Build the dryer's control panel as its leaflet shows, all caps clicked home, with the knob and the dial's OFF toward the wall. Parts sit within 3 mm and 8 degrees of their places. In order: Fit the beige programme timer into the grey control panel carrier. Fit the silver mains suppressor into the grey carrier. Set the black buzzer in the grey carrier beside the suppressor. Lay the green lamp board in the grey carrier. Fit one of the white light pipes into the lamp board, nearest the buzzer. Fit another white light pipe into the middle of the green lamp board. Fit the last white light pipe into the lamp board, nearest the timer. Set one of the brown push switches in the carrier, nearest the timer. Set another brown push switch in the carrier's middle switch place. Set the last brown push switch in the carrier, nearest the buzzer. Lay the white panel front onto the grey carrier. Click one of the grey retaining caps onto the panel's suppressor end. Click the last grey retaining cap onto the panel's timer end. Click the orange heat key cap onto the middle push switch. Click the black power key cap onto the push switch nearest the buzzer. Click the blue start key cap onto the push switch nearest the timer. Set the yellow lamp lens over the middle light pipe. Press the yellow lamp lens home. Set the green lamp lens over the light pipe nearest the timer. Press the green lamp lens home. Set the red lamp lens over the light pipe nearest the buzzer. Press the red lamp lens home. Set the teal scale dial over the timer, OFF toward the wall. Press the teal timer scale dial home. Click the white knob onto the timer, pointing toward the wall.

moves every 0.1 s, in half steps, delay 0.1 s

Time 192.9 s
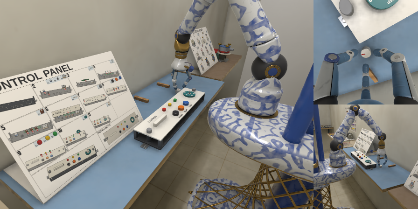C529 R532597483499600499400499501043t500470646i525515646m474515647e560478432

R500510497t500502500i498499500m502499500
R500522497i496498499m504498499
R500526500t500501500i499500500m502499500e483512502
R501522499t500503499i496498499m504497499
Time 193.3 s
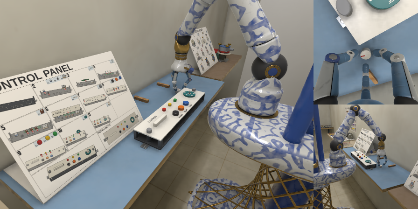C529 R531599483499600499400499501040t500472646i524514646m476514646e559479433

R501512499t500508497i491495496m510494496
Rt500500501i501500501m499501501
Ri504502502
Rt500498501i502501501m499501501
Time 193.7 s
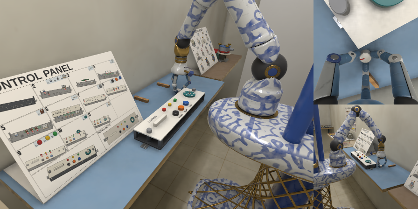C529 R532602483499600499400499501029t500476645i519511644m481511645e557481433

Rt500506498i492496497m509495497
Rt500502500i499499500m502499500
Rt500506501i496498501m502498501
Rt500501500i499499500m501499500
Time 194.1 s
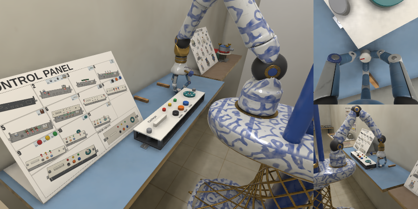C529 R532602483499600499400499501029t500476646i519511645m482511646e557481433

Rt500506497i492495496m509495496
Rt500510495i487492493m514492492
Rt500510495
hold
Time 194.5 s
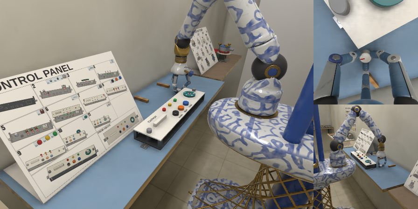C529 R532602483499600499400499501025t500478646i518510645m483510645e557481433

hold
R500474500500488500500
R499446499500474500500
R503432492500450500500
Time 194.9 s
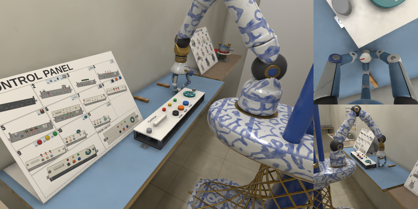C529 R531600483499600499400499497025t500479645i518510645m484509645e558480433

R506430486500426500500
R509440475500418500500
R511454465501418499500
R513466458501414499500
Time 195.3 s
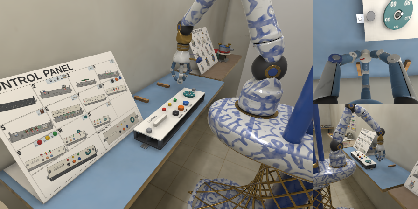C529 R533585480499600500413499450024t500479645i518510645m484509645e571472429

R517478451499416499500
R519488447499416499500
R518496443499416499500
R521502437499416499500i488492493m511493494
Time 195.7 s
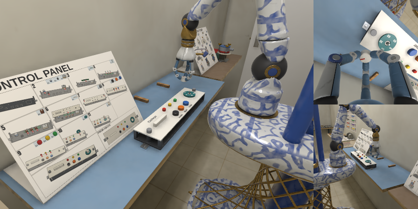C529 R537580468499600500470500405024t500479645i518510645m484509645e586467424

R521508437499420499500
R517518448500438500500
R514524462499460499500
R508516479499480499500
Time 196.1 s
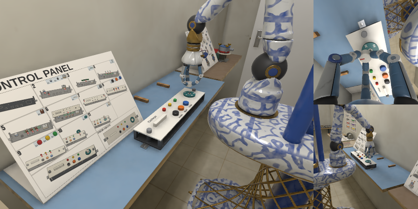C529 R541582456499600501519501402024t500478645i517510645m484509645e592465422

R502506493
hold
hold
hold
R500504500
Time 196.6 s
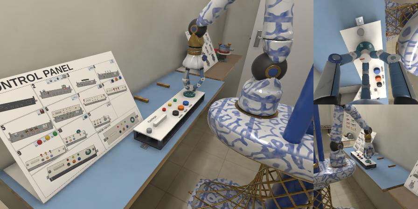C529 R542584453500600500528500404024t500478645i517510645m484509645e591465422

R500508500
R500508500
R500508500
R500508500
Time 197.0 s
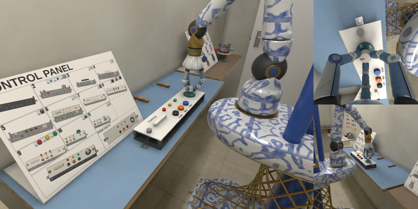C529 R542586453500600500528500404024t500478645i517510645m484509645e590466422

R500510500
R500510500
R500508500
R501506501
